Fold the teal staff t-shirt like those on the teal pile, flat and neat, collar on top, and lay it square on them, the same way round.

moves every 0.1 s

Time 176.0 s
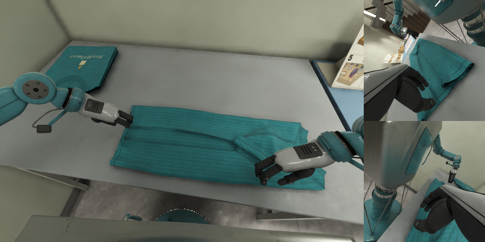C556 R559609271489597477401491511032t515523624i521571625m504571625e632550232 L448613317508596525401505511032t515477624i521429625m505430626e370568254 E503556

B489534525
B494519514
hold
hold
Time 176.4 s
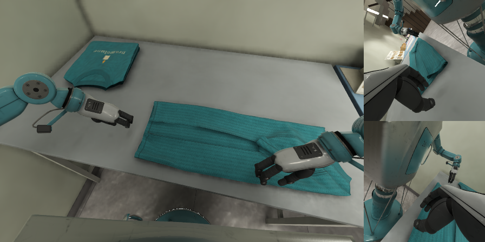C556 R560609271490597477401492511032t515523624i521571625m504571625e636550231 L448613317509596525401506511032t515477624i521429625m505430626e375568257 E503556

hold
hold
L499500500
hold
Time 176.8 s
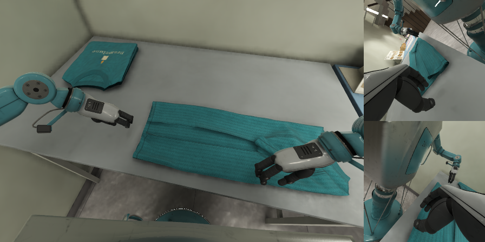C556 R560609271489597477401492511032t515523624i521571625m504571625e636550231 L448613317509596525401506511032t515477624i521429625m505430626e374568257 E503556

hold
hold
R495499503t500497500i500503500m500503500 L502500502t500503500i500497500m499497500
R491499506501501499500 L505500505499501500500
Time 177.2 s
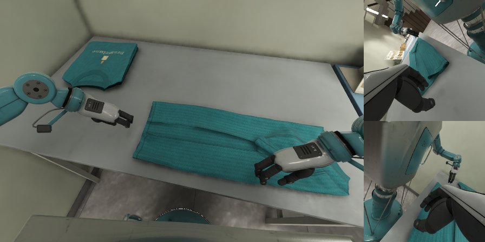C556 R559609271489597477401492511033t515523624i521571625m504571625e636550232 L448613317508596525401506511033t515477624i521429625m504429626e374568257 E503556

R488499508i500502500 L507501506498501501500i500498500
R486499509502501499500 L507501507
R485499509502501499500 L508501507499501501500
R484499509502501499500 L509500509498501500500
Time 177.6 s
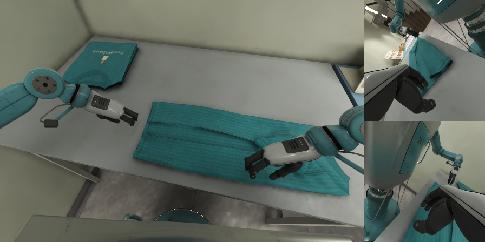C556 R553608275491597479401493513038t515520624i521573625m504574625e634557237 L451613320508597523401505512038t515480624i521427625m504427626e378571262 E503556

R482499510502501499500 L509501509498501500500
R480499511502501499500 L509501510498501501500
R479498512502501498500 L510501510498501501500
R479499512502501498500 L511501510498501501500
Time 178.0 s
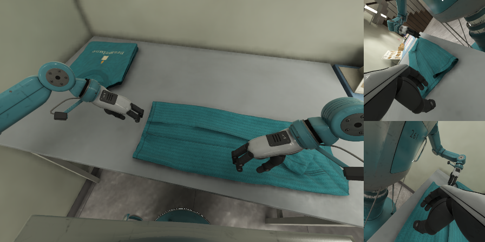C556 R545608279493598482401495514038t515520624i521573625m504574625e630565245 L455614324507598520401505513038t515480624i521427625m504427626e383575267 E503556

R477499512502502499500 L511501510498501501500
R476499511502502499500 L511501511498501501500
R475500511502501498500 L512501511498501500500
R474500512503501498500 L512501511497501500500
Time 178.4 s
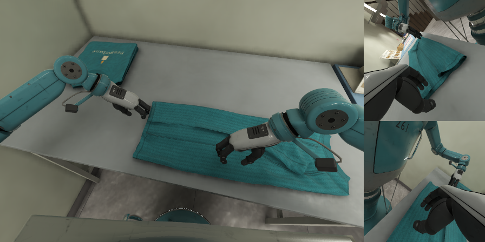C556 R535608284495599485401497516038t515520624i521573625m504574625e623572255 L460614328507598517401504515038t515480624i521427625m504427626e388577274 E503556

R472500511503502498500 L512501511497501501500
R472499511 L512501511498501501500
R472500511502501499500 L512501511498502501500
R471500510503501498500 L511501511498502501500
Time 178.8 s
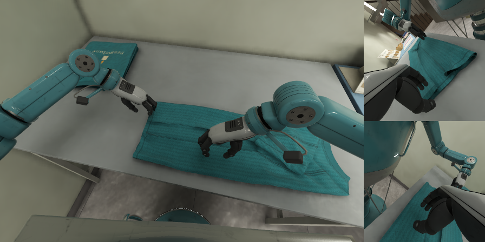C556 R524608289497599488402499518038t515520624i521573625m504574625e613578266 L465615333506599512401504517038t515480624i521427625m504427626e395578280 E503556

R470500509503501499500 L511501511498501501500
R469500509503500500500 L510500511498501500500
R469502509 L510501510498501500500
R469503509502500500500 L510501510498501501500
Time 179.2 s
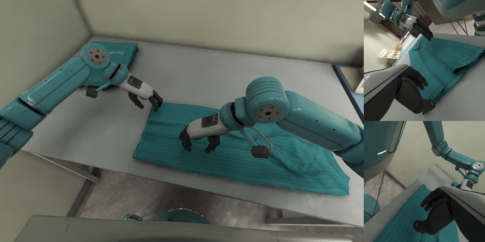C556 R512608293498600491402500518038t515520624i521573625m504574625e601581275 L469615337506599509402504518038t515480624i521427625m504427626e401578285 E503556

R470503509502500500500 L510501509498501501500
R470503509503500500500 L509500508
R470504508 L508501507499501501500
R470505508502500501500 L508501507499501501500
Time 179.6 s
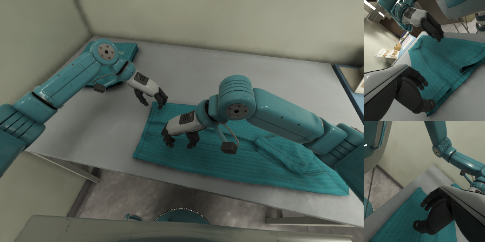C556 R500609296498600494402500518038t515520624i521573625m504574625e589583282 L473615340504600507402503519038t515480624i521427625m504427626e407577289 E503556

R470505508502499501500 L507501507498501500500
R471505508502499500500 L506501506
R472506507502500500500
R473506506
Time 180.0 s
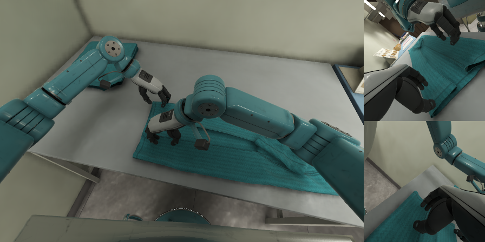C556 R487611300498600496401499517038t515520624i521573625m504574625e578585285 L476616343504600504402503521038t515480624i521427625m504427626e411577292 E503556

R474506505502500501500
R475505506
R477505506502500500500
R479504505502500500500
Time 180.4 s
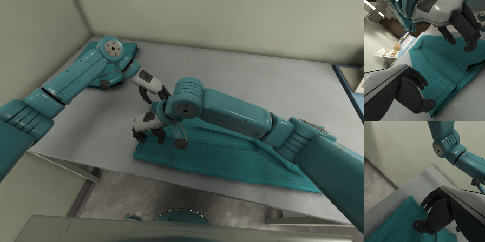C556 R475614303498600499402498517038t515520624i521573625m504574625e568585287 L476616343504600505402503521038t515480624i521427625m504427626e411577292 E503556

R481504504
R483503503
R490502502501500500500
R497501501
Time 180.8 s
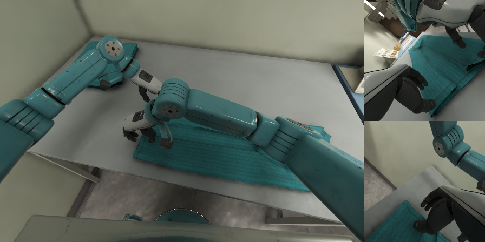C556 R468616304498600500401498517038t515520624i521573625m504574625e562585288 L476616343504600505402503521038t515480624i521427625m504427626e411577292 E503556

hold
hold
R500502499 L501502500
R501504499 L501504500
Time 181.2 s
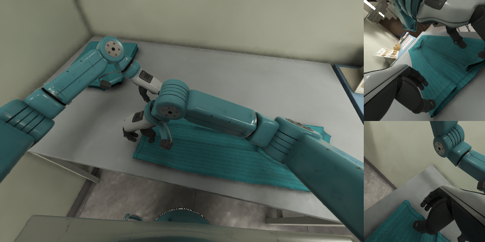C556 R468616304498600501402498517038t515520624i521573625m504574625e562585287 L476616343504600505402503521038t515480624i521427625m504427626e411577292 E503556

R502506499 L501505499
R502506499 L501506499
R502507499 L502507499
R503508499 L502508499
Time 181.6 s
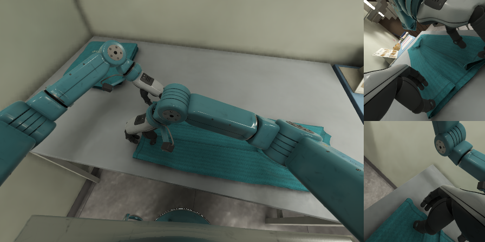C556 R469618304498600501401498517038t515520624i521573625m504574625e563586287 L476618343504600505402503521038t515480624i521427625m504427626e411578291 E503556

R503508499 L502508498
R502507499 L502508498
R502507499 L502507499
R502507499 L501506499500500501500
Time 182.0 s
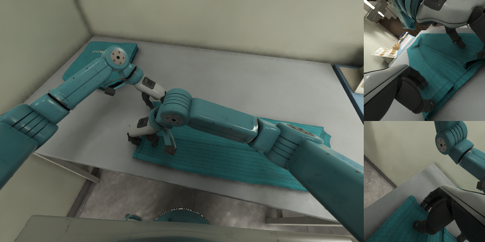C556 R470622303498600501402498517038t515520624i521573625m504574625e564588285 L477622342504600505402503521038t515480624i521427625m504427626e412579291 E503556

R502506499 L501505499
R501505499 L501505499
R501503499 L501503500
hold
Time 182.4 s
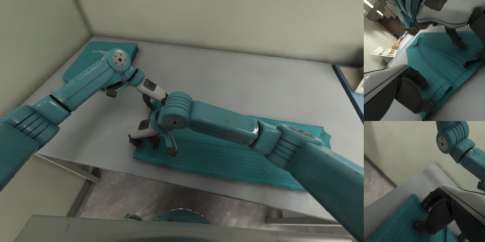C556 R471624303498600501401498517038t515520624i521573625m504574625e565589285 L477624342503600504402502521038t515480624i521427625m504427626e412580290 E503556

hold
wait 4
R500501500 L500502500
R500503500 L500503500
R500504500 L500504500
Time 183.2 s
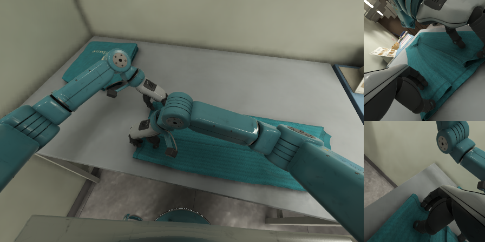C556 R471624303498600501401498517038t515520624i521573625m504574625e565589284 L477624342503600505402502521038t515480624i521427625m504427626e413580290 E503556

R500503500 L500503500
R500503500 L500503500
R500504500 L500504500
hold
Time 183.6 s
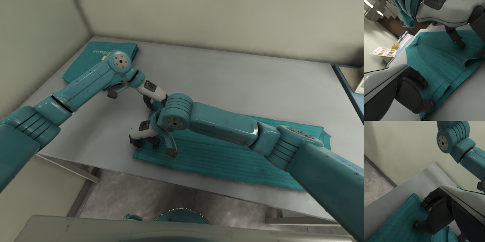C556 R471625303498600501401498517038t515520624i521573625m504574625e565589284 L477625342503600505402502521038t515480624i521427625m504427626e413580290 E503556

Rm501500500 Lm501499500
hold
Rt501500501 L500503500
hold
Li500499500
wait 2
Rt500505500i500497500m500497500 Lt500497500i500503500m500503500
R502503500t500506500i500495500m500495500 L501503500t500495500i500504500m500505500
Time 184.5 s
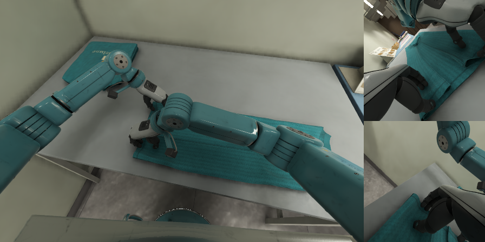C556 R471625303498600501401498517037t515521625i521573625m505573625e565589284 L477625342503600505402502521037t515480624i521427625m505427625e413581290 E503556

R503503500t500507499i500495500 L502503500i500504500m500505500
R503503500t500507499i500495500m500495500 L502503500t500496500i500504500m500505500
R503503500i500495500m499495500 L502503499t500496500i500504500m500505500
R503503500i500495500 L502503499i500504500m500505500
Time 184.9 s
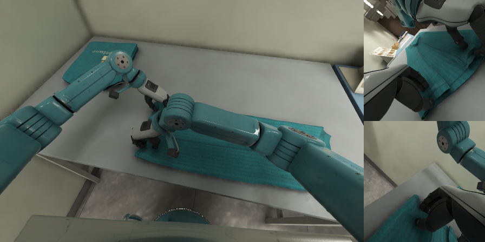C556 R472625303498600501401498517024t515527624i521566626m504566625e566589284 L479625342504600505402502520026t514475624i521433625m505434626e413581291 E503556

R503504500t500504500i500494500m500495500 L503504499t501496500i500504500m500505500
R503504500i500494500m500495500 Lt501496500i500504500m500506500
R504503500t500504500i500494500m500495500 L502503499t501495500i500504500m500506500
R504504500t500504500i500494500m500495500 L502504499t500495500i500504500m500506499
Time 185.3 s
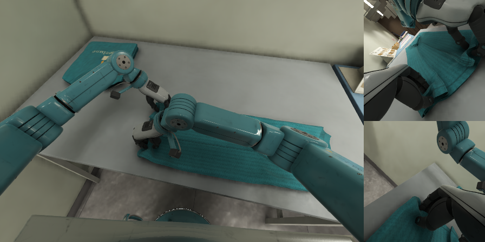C556 R473625303498600501401498517015t515530624i521561626m504561625e567590284 L480625342504600505402503520018t515472624i521437625m505439626e414581291 E503556

R504504499t500504500i500493499m500495500 L503504500t500495500i500504500m500506499
R504504499t500504500i500493499m500495500 L502504500t500495500i500504501m500506500
R504504500t500504500i500493499m500495500 L502504499t500494500i500504500m500505500
R504504500t500505500i500496500m500495500 L502504499t500494500i500505500m500505500
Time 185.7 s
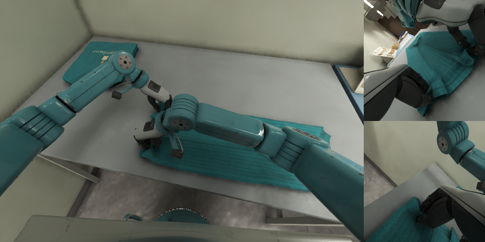C556 R474625303497600501401497517007t515533625i522556626m504556626e568590284 L481625341504600505402503520009t515468625i521443626m505445626e415581291 E503556

R504504500t500506500i500499499m500494500 L502504499t500493499i500506499m500506499
Rt500502500m500494500 Lt501497499i500506500m500506499
R502505500t500504499i499495499m500498499 L501504500i500506500m500507499
Rt502518494i499486496m501494496 Li500507499m500502499
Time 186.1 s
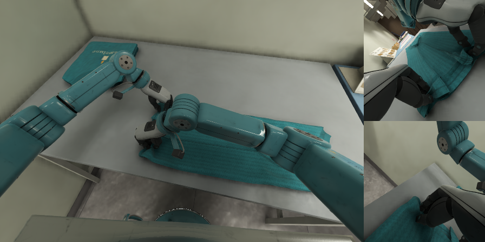C556 R474625302497600501401497517005t515534625i521555626m504553626e569590284 L482625341504600505402503521005t515469625i521448626m504449626e415581291 E503556

R502504500499500500500t503531487i498478491m501490494 Lt501488497i499507498m500504498
R501504500t505538481i497474487m501487493 Lt502474491i498514493m500508495
Ri497475487 Lt504462483i497522488m501512493
Lt505461481i499523487m501513492
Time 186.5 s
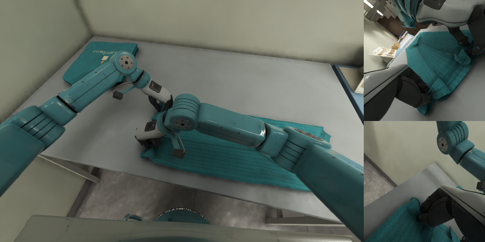C556 R475625302497600500401497517001t514536625i521552626m503552625e569590284 L482625341504600505402502521001t515466625i520450625m503450626e415581291 E503556

Rt505538481i497475487m502487493
hold
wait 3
R501501500 L500501499
R502498500 L501497499
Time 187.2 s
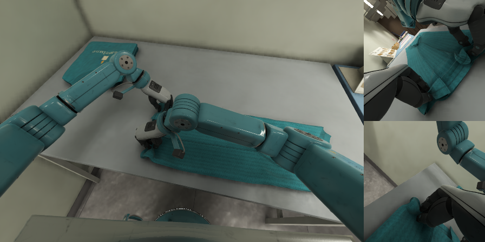C556 R475625302497600500401497517001t514536625i522552626m503552625e569590284 L482625341504600505402502520001t515465624i521450625m506449626e415581291 E503556

R503494500 L502494500
R504491499 L503491500
R504489499 L503489499
R503488500 L503488499
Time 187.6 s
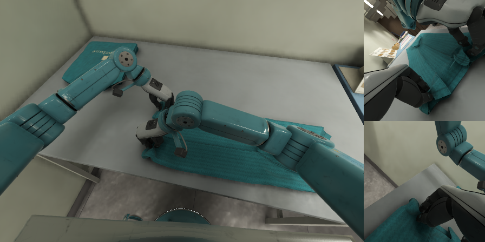C556 R476622302497600500401498517001t514536625i522552626m503552625e570589284 L483622341503600505402502521001t515465624i521450625m506449626e415580292 E503556

R503488500 L503488500
R503489499 L504488500
R503489499 L504489499
R503490499 L503490499
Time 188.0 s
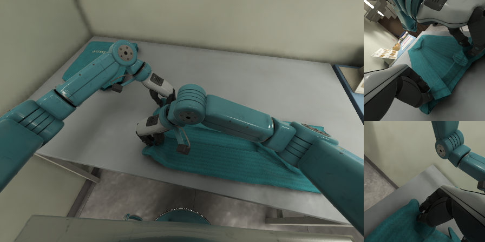C556 R478616302497600500401497517001t514536625i522552626m503552625e571587285 L484616340503600505402502521001t515465624i521450625m506449626e415578293 E503556

R503491500 L502491500
R502493500 L502493500
R501496499 L502496500
hold
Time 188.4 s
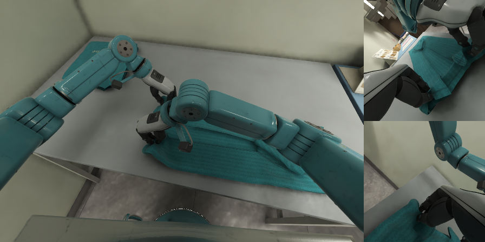C556 R478613301497600500401497517001t514536625i522552626m503552625e572586286 L485613340503600505402502521001t515465624i521450625m506449626e416577293 E503556

R500500500
hold
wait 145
R503495499 L503495499
R506490499501500501500 L506490499499500499500
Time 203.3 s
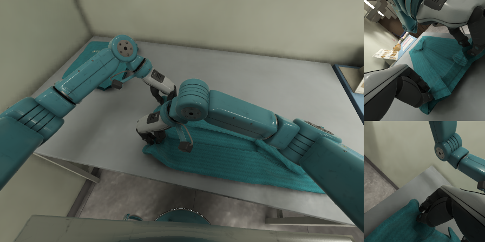C556 R479613301497600500401497517001t514536625i522552626m503552625e572585286 L486613340503600504402502520001t515465624i521450625m506449626e416577294 E503556

R509486499501500502500 L509486499
R510484499500500502500 L510485498499500498500
R511483498500500502500 L511483498
R512482498500500502500 L512482498500500498500
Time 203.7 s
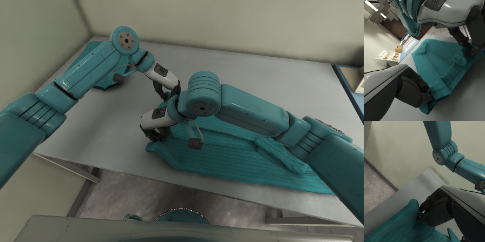C556 R483606301495600501402495517001t514536625i522552626m503552625e576584286 L490607340505600503402505520001t515465624i521450625m506449626e418575295 E503556

R513481498500501502500 L514481498499500498500
R514481498500501502500 L515481497
R515480497501500502500 L515481497499500498500
R517480497501500502500 L516480497499500498500
